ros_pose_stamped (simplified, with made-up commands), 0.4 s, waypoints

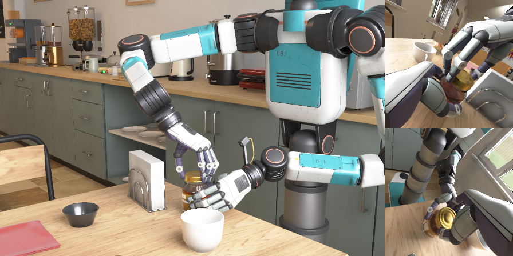R 345 -79 99, 0 0 -100, -62 79 0, 51, tips 15 16 122, 22 81 123, 3 81 123, -12 73 120, -28 75 108. L 348 -75 45, 53 -73 -42, -81 -59 0, 62, tips 15 -8 123, 21 -84 123, 4 -85 123, -12 -83 119, -28 -79 106. Camera 1060 774 437, -62 -76 -19, -77 64 0
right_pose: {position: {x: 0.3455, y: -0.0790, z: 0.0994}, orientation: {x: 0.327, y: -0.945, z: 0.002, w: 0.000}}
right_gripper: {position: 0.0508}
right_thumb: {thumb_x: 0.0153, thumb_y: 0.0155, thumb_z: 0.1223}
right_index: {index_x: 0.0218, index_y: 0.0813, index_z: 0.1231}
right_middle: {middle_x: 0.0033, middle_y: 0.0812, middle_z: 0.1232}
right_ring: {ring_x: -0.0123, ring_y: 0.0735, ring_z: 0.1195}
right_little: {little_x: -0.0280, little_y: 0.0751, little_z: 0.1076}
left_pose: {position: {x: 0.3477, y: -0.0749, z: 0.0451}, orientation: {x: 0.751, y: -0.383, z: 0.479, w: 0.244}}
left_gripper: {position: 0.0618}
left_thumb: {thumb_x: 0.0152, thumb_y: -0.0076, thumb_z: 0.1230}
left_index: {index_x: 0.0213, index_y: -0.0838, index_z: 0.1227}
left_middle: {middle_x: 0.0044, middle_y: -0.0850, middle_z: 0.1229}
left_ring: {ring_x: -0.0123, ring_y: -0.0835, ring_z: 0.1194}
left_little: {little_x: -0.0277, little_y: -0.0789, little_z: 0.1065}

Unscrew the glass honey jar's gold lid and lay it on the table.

right_pose: {position: {x: 0.3466, y: -0.0801, z: 0.0993}, orientation: {x: 0.637, y: -0.771, z: 0.000, w: -0.001}}
right_gripper: {position: 0.0362}
right_thumb: {thumb_x: 0.0190, thumb_y: 0.0559, thumb_z: 0.1071}
right_index: {index_x: 0.0203, index_y: 0.0500, index_z: 0.1171}
right_middle: {middle_x: 0.0044, middle_y: 0.0654, middle_z: 0.1199}
right_ring: {ring_x: -0.0123, ring_y: 0.0733, ring_z: 0.1195}
right_little: {little_x: -0.0279, little_y: 0.0751, little_z: 0.1076}
left_pose: {position: {x: 0.3478, y: -0.0750, z: 0.0447}, orientation: {x: 0.751, y: -0.383, z: 0.479, w: 0.245}}
left_gripper: {position: 0.0465}
left_thumb: {thumb_x: 0.0151, thumb_y: -0.0376, thumb_z: 0.1160}
left_index: {index_x: 0.0205, index_y: -0.0606, index_z: 0.1207}
left_middle: {middle_x: 0.0044, middle_y: -0.0760, middle_z: 0.1218}
left_ring: {ring_x: -0.0121, ring_y: -0.0775, ring_z: 0.1192}
